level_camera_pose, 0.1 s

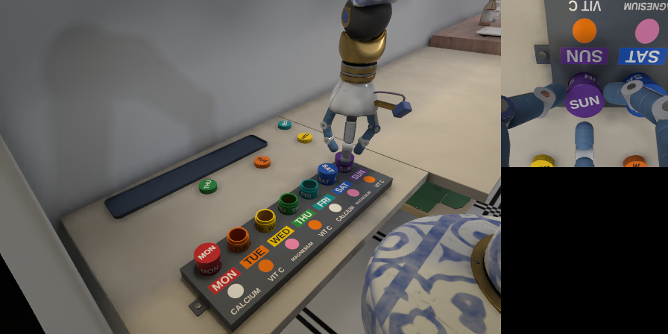R 179 331 541, 0 100 1, -97 0 -23, 38, tips 0 -26 147, 24 14 147, -24 14 147. Base. Camera 395, -3 56 83, 100 5 0
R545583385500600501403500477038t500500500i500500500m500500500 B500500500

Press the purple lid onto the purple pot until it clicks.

R545582385500600501403500477016t500512500i489494500m511494500
